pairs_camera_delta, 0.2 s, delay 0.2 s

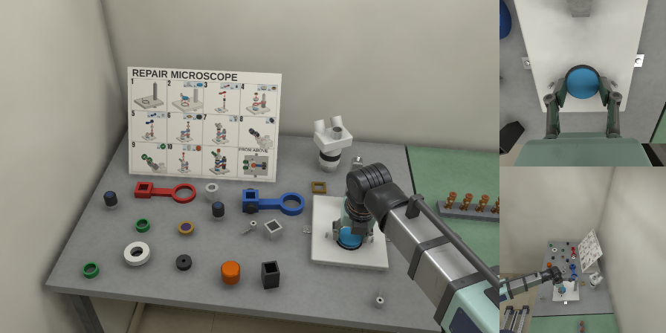R 243 166 1087, 2 58 81, 99 8 -8, 54. Base. Camera 891, 1 -74 -67

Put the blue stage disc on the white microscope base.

position x=+0 y=+0 z=+0 grip=+11 | base forward=+0 left=+0 turn_left=+0.0
